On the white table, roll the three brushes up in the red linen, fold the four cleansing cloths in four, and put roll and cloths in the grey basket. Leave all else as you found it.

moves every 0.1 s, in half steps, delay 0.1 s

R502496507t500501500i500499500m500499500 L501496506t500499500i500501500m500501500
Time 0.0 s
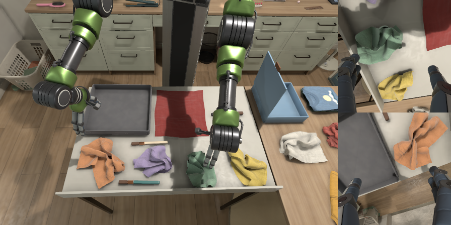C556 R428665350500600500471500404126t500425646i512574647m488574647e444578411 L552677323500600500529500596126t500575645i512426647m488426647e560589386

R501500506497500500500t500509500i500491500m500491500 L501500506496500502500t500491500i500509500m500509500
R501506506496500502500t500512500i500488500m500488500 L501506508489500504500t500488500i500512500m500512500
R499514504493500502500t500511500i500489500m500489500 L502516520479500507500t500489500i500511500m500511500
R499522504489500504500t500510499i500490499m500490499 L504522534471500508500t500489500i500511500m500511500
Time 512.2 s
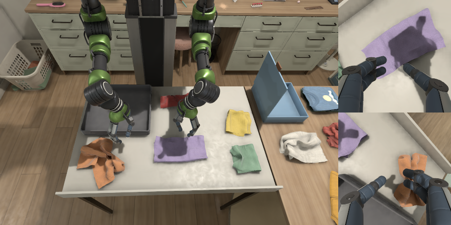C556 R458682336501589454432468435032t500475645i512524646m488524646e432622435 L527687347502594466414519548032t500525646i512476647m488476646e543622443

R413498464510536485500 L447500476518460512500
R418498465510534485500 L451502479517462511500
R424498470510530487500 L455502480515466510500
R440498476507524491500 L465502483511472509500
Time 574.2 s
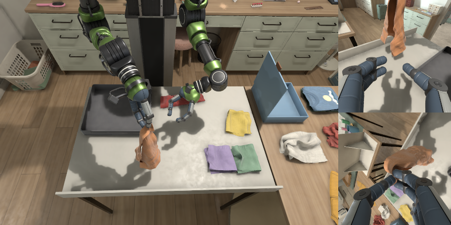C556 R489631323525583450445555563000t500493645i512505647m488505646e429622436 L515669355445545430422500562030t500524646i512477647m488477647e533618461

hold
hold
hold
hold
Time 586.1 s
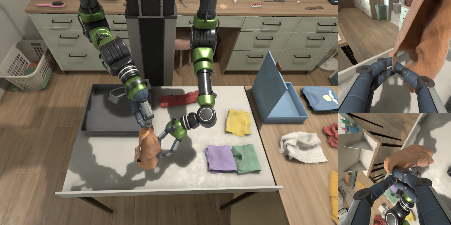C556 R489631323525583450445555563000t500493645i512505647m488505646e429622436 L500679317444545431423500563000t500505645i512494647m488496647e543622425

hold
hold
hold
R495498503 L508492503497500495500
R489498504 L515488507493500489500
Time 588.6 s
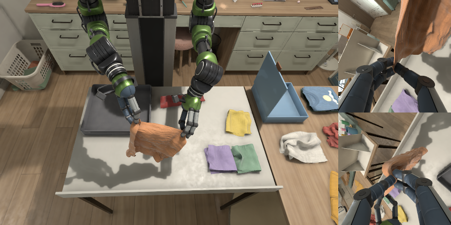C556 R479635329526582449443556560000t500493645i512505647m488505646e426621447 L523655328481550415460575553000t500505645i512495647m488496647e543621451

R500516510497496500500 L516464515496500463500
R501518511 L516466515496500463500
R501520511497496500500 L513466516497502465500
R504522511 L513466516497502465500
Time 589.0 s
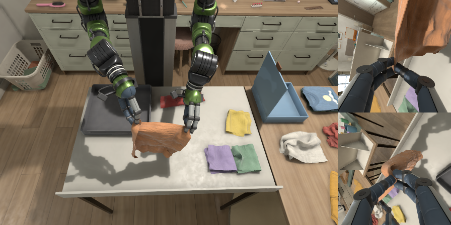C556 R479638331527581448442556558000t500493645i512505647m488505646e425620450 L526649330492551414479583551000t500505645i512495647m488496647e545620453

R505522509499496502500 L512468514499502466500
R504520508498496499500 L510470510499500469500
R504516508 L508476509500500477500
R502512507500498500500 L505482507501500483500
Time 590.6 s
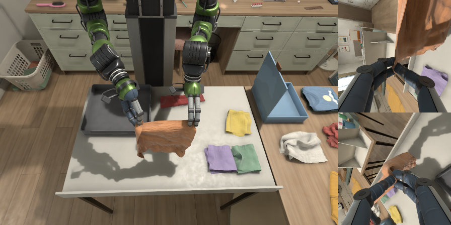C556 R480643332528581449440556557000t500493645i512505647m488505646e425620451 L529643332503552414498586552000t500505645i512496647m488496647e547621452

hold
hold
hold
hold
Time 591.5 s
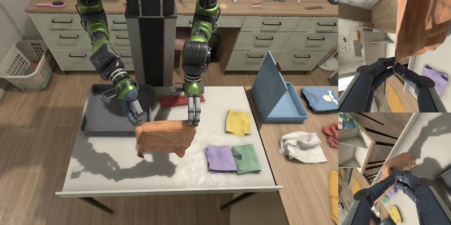C556 R480643332528581449440556557000t500493645i512505647m488505646e425620451 L529643332503552414498586552000t500505645i512496647m488496647e547621452

hold
R502506504496494502500 L499494502498502499500
R503514505493490505500 L499490502498504499500
R507526508489482507500 L499482502500508500500
R509532507487478507500 L498478503500510500500
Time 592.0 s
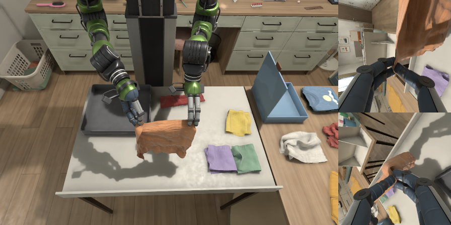C556 R481645333529580448436557552000t500493645i512505647m488505646e424620452 L528642332501551414499586551000t500505645i512496647m488496647e547621452

R511536509485474509500 L496474502500512500500
R514536508483474509500 L497474500500512500500
R514536508483474512500 L497476500500512500500
R517536508483474512500 L497478500500512500500
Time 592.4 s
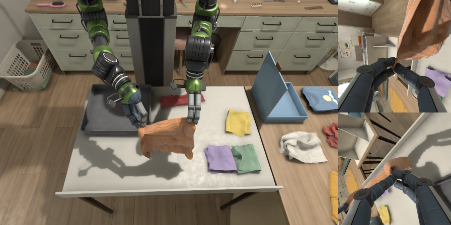C556 R482650334532578446428557539000t500493645i512505647m488505646e425619453 L528638332496551414502586551000t500505645i512496647m488496647e547621452

R517534508483474512500 L497480500500512500500
R518532509481474511500 L497482500500510500500
R518532509481474511500 L497484500500510500500
R521530509480476512500 L494484501500512500500
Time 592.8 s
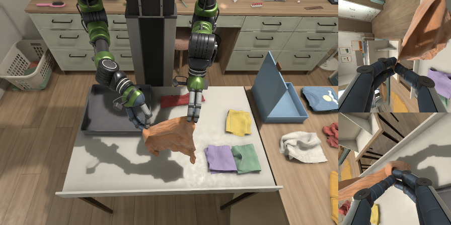C556 R486656335536574443419555520000t500493645i512504647m488505646e425619453 L527635332490552415506586551000t500505645i512496646m488496647e546621450

R521530509480476512500 L496486499500512500500
R523530510480476512500 L496486499500512500500
R523530510480476512500 L497488500500512500500
R524528509480476512500 L496488499498512499500
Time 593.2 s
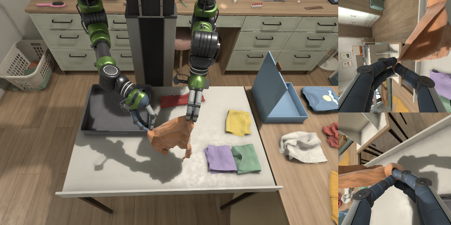C556 R490661336539570439414550503000t500493645i512504647m488505646e425620451 L526633332484552416509586551000t500505645i512496646m488496647e545621449

R525528510478476511500 L496488499498512499500
R525526510478478511500 L497488498500512500500
R525524510480478509500 L497490498500510500500
R522520507483482509500 L498492499500510500500
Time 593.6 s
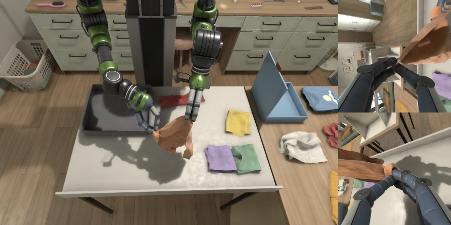C556 R494665337542565436411544486000t500493645i512504647m488505646e425620450 L525632331479552417513586550000t500505645i512496646m488496647e545621447

R519516505485484506500 L497496500500508500500
R513512506488490506500 L497496500
hold
R502504504498498503500
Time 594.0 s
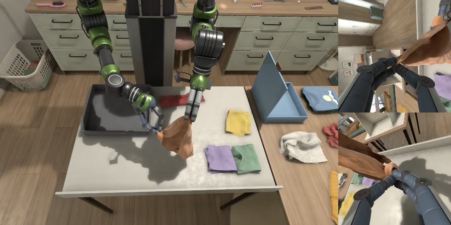C556 R497667338545561435412540477000t500493645i512504647m488505646e425620448 L525631331476552418515586549000t500505645i512496646m488496647e544622447

hold
hold
hold
Rt500516492
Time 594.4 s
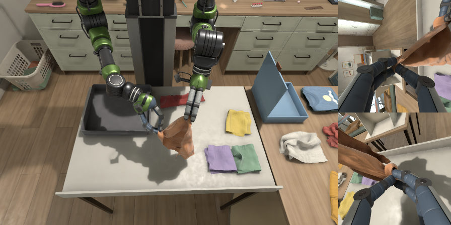C556 R497667338545561435411539476000t500493645i512504647m488505646e425620448 L525631331476552418515586549000t500505645i512496646m488496647e544622447

Rt500510494i500493495m500494496
Rt500497498i500506498m500506499
Rt500486500i500515500m500516500
Rt500482501i500518500m500518501
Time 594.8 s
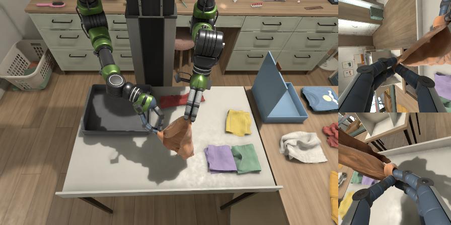C556 R497667338545561435411539476000t500492644i512507646m488508646e425620448 L525631331476552418515586549000t500505645i512496646m488496647e544622447

R499500502500500500500t500484502i500516501m500515501
Rt500492500i500508500m500507500 L500500503
R502498501t500498500m500502500
hold
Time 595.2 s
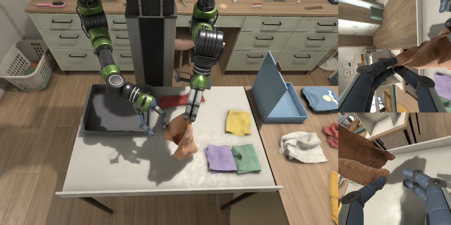C556 R497668338545561435411539476031t500475645i512523647m488524647e425620448 L525631331476552418515586549000t500505645i512496646m488496647e544622447

R498498506
R493498509499498502500
R489498514495494503500
R488498516489490507500
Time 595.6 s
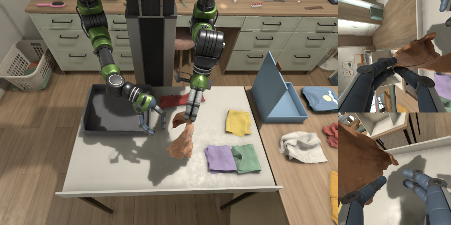C556 R496668338545561435411539475031t500476645i512523647m488523647e425620448 L525631331476552418515586550000t500505645i512496646m488496647e544622447

R489498514485486509500
R490498513484486510500
R490500513484484510500
R489502517484486510500
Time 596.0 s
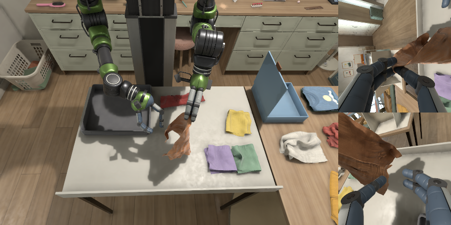C556 R494667340547558434412533466030t500476645i512523647m488523647e425620450 L525631331476552418515586550000t500505645i512496646m488496647e544622447

R488502518484486510500
R485504522484486510500
R485504522483486509500
R484506523481486511500
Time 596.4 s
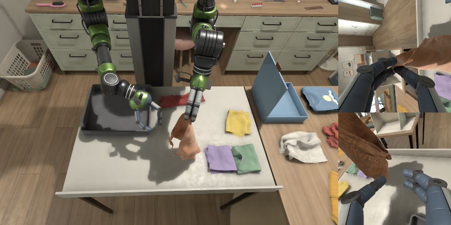C556 R492668344549555432414523455030t500476645i512523647m488523647e425619453 L525631331476552418515586550000t500505645i512496646m488496647e544622447

R484508523481488511500
R486510524483488512500
R484512526483488512500
R484512526481488511500
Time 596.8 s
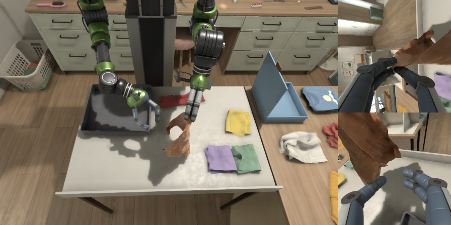C556 R490669347551551431415514448030t500476645i512523647m488523647e425619456 L525631331476552418515586550000t500505645i512496646m488496647e544622447

R483514525483488509500
R486514524483490509500
R488512521487492507500
R492508517491494505500
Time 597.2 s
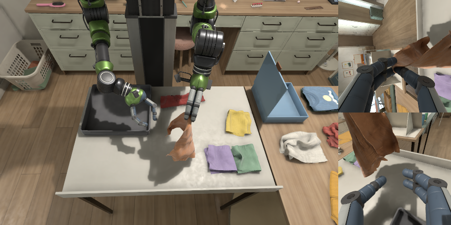C556 R487672351553547429419503442030t500476645i512523647m488523647e426617460 L525631331476552418515586550000t500505645i512496646m488496647e544622447

R494504511495496503500
hold
hold
hold
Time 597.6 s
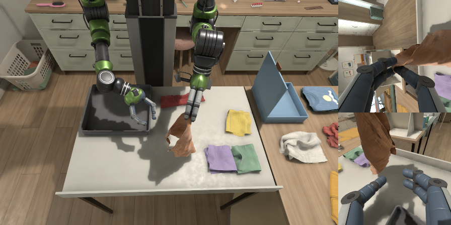C556 R487672352553546429420500440030t500476645i512523647m488523647e426617461 L525631331476552418515586550000t500505645i512496646m488496647e544622447

hold
hold
hold
hold
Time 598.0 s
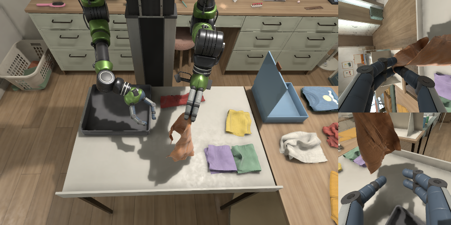C556 R487672352553546429420500440030t500476645i512523647m488523647e426617461 L525631331476552418515586550000t500505645i512496646m488496647e544622447

hold
hold
hold
hold
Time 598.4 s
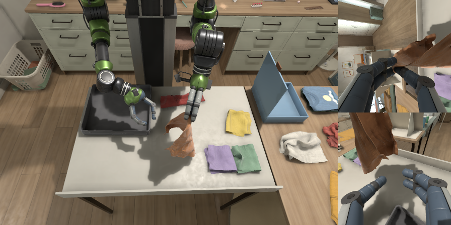C556 R487672352553546429420500440030t500476645i512523647m488523647e426617461 L525631331476552418515586550000t500505645i512496646m488496647e544622447

R500500503
hold
hold
hold
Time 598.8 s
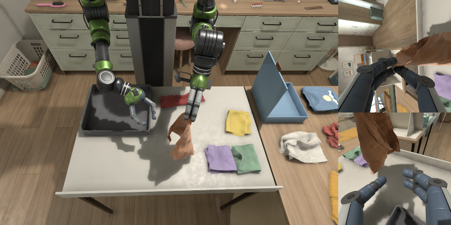C556 R487672352553546429420500440030t500476645i512523647m488523647e426617461 L525631331476552418515586550000t500505645i512496646m488496647e544622447

hold
hold
hold
hold
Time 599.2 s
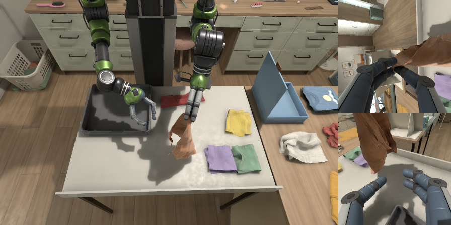C556 R487672352553546429420500440030t500476645i512523647m488523647e426617461 L525631331476552418515586550000t500505645i512496646m488496647e544622447

hold
hold
hold
hold
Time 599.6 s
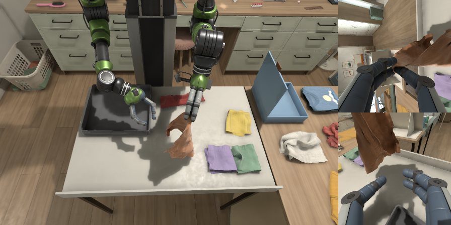C556 R487672352553546429420500440030t500476645i512523647m488523647e426617461 L525631331476552418515586550000t500505645i512496646m488496647e544622447

hold
hold
hold
hold
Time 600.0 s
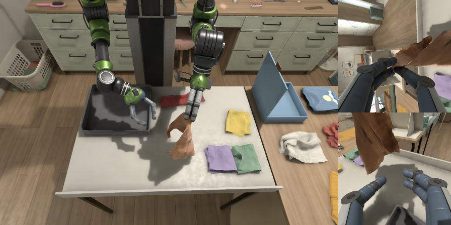C556 R487672352553546429420500440030t500476645i512523647m488523647e426617461 L525631331476552418515586550000t500505645i512496646m488496647e544622447

hold
hold
hold
hold
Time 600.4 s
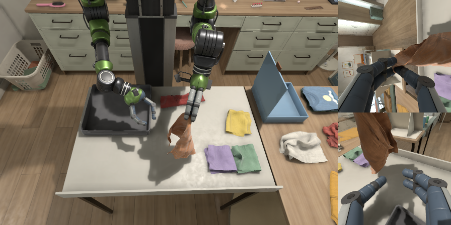C556 R487672352553546429420500440030t500476645i512523647m488523647e426617461 L525631331476552418515586550000t500505645i512496646m488496647e544622447

hold
hold
hold
hold
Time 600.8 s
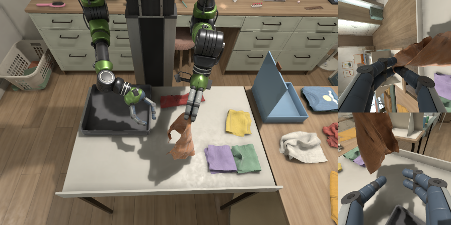C556 R487672352553546429420500440030t500476645i512523647m488523647e426617461 L525631331476552418515586550000t500505645i512496646m488496647e544622447

hold
hold
hold
hold
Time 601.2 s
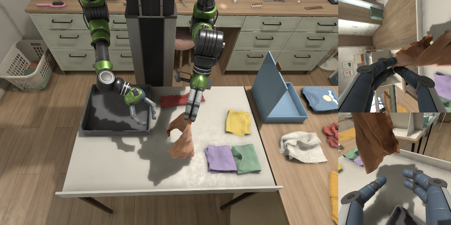C556 R487672352553546429420500440030t500476645i512523647m488523647e426617461 L525631331476552418515586550000t500505645i512496646m488496647e544622447

hold
hold
hold
hold
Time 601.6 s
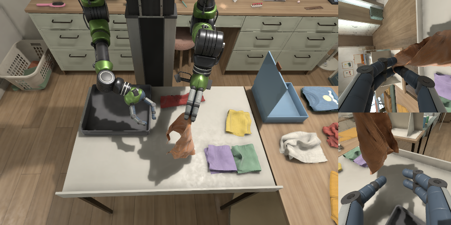C556 R487672352553546429420500440030t500476645i512523647m488523647e426617461 L525631331476552418515586550000t500505645i512496646m488496647e544622447

hold
hold
hold
hold
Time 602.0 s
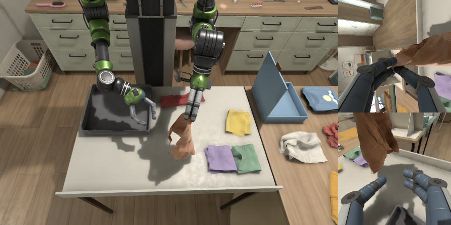C556 R487672352553546429420500440030t500476645i512523647m488523647e426617461 L525631331476552418515586550000t500505645i512496646m488496647e544622447

hold
hold
hold
hold
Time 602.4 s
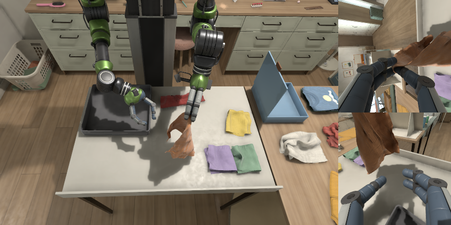C556 R487672352553546429420500440030t500476645i512523647m488523647e426617461 L525631331476552418515586550000t500505645i512496646m488496647e544622447

hold
hold
hold
hold
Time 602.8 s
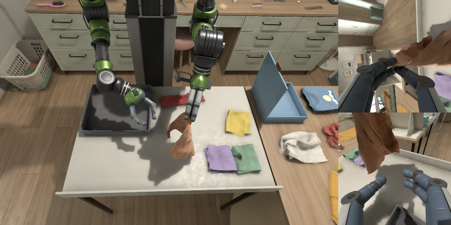C556 R487672352553546429420500440030t500476645i512523647m488523647e426617461 L525631331476552418515586550000t500505645i512496646m488496647e544622447

hold
hold
hold
hold
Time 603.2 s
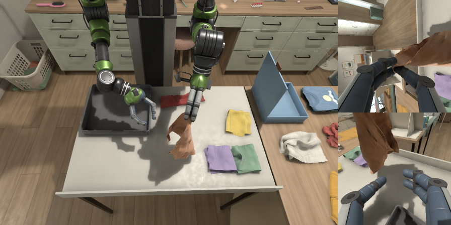C556 R487672352553546429420500440030t500476645i512523647m488523647e426617461 L525631331476552418515586550000t500505645i512496646m488496647e544622447

hold
hold
hold
hold
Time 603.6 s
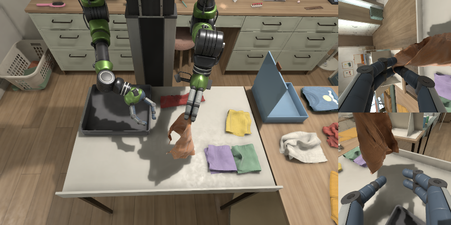C556 R487672352553546429420500440030t500476645i512523647m488523647e426617461 L525631331476552418515586550000t500505645i512496646m488496647e544622447

hold
hold
hold
hold
